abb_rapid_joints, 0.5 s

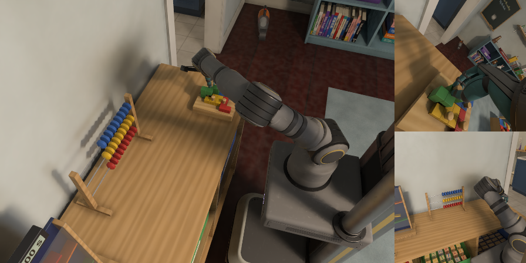R joints -25 50 -68 98 16 47 61, 440 -276 91, -2 2 -100, -16 -99 -2, 5, tips 13 30 104, 20 47 105, 5 48 105. Torso joints 455. Base. Camera 280 563 897, 15 -59 -79, -97 -25 0
MoveAbsJ [-25.0,49.9,-68.2,97.6,15.6,46.5,61.4], vmax, fine, tool0;
g_MoveTo 5.3;
Set_thumb [13.0,29.7,104.2];
Set_index [20.3,47.0,104.5];
Set_middle [5.0,48.3,104.7];
Set_torso [454.6];
Set_base [0.0,0.0,0.0];

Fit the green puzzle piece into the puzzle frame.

MoveAbsJ [-24.2,51.0,-67.0,97.5,16.2,45.6,61.7], vmax, fine, tool0;
g_MoveTo 0.0;
Set_thumb [13.3,35.9,102.3];
Set_index [19.2,44.6,104.0];
Set_middle [4.8,43.7,102.4];
Set_base [0.0,0.1,0.0];
